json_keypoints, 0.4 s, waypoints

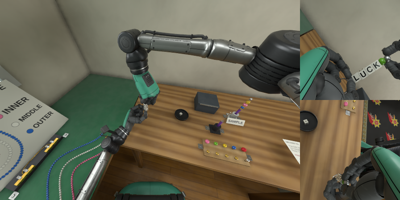R 451 20 977, 25 27 -93, -59 -72 -37, 6, tips 15 35 124, 24 54 125, 7 58 125, -10 40 63, -21 39 56. L 452 12 892, 26 -95 19, -97 -26 0, 0, tips 19 -36 106, 19 -55 108, 7 -45 63, -10 -43 56, -22 -42 51. Base. Head 0 38. Camera 147 0 1281, 69 0 -72, 0 -100 0
{"right": {"points": [421.7, -13.0, 1088.8, 459.1, 29.0, 982.0, 443.6, 10.1, 972.4], "thumb": [15.3, 34.6, 124.3], "index": [23.5, 54.0, 125.2], "middle": [6.6, 57.8, 125.2], "ring": [-9.7, 39.8, 62.5], "little": [-20.8, 39.2, 56.4]}, "left": {"points": [421.0, 126.1, 868.8, 442.0, 9.8, 891.8, 461.3, 14.9, 891.8], "thumb": [18.6, -36.4, 106.2], "index": [18.9, -55.0, 107.6], "middle": [6.9, -45.2, 63.1], "ring": [-10.3, -43.1, 55.9], "little": [-22.0, -41.6, 50.9]}, "base": [0.0, 0.0, 0.000], "head": [0.001, 0.663]}

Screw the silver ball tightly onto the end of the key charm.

{"right": {"points": [409.9, 3.2, 1088.3, 459.5, 25.9, 981.0, 443.4, 16.7, 973.5], "thumb": [16.2, 42.6, 122.2], "index": [23.3, 51.3, 124.0], "middle": [6.4, 54.0, 124.1], "ring": [-9.7, 40.8, 58.4], "little": [-20.9, 40.6, 52.9]}, "left": {"points": [420.9, 126.0, 868.9, 441.9, 9.7, 891.9, 461.2, 14.9, 891.8], "thumb": [19.4, -40.7, 104.1], "index": [19.6, -50.9, 105.2], "middle": [6.9, -45.2, 63.9], "ring": [-10.7, -43.5, 56.3], "little": [-21.6, -41.6, 50.9]}}
